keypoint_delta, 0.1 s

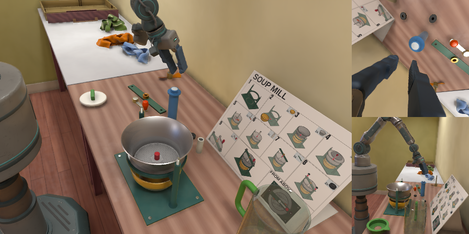R 27 419 849, 43 89 14, -78 29 56, 30. Camera 1413, 5 60 80, 100 -8 0

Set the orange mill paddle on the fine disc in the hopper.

R500501551502499510504496513
